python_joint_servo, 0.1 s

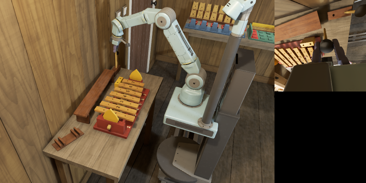R joints 1 31 -8 85 -10 65 -31, 639 -57 258, 16 2 -99, 3 -100 -2, 30. Torso joints 516. Base. Camera 48 1176 979, 25 -74 -62, -93 -35 5
arm.servo_j([0.021, 0.547, -0.138, 1.482, -0.169, 1.126, -0.535])
arm.gripper.move(0.030)
torso.move(0.516)
base.move(0.000, 0.000, 0.000)

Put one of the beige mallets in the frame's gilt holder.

arm.servo_j([-0.066, 0.456, -0.145, 1.621, -0.174, 1.058, -0.430])
arm.gripper.move(0.023)
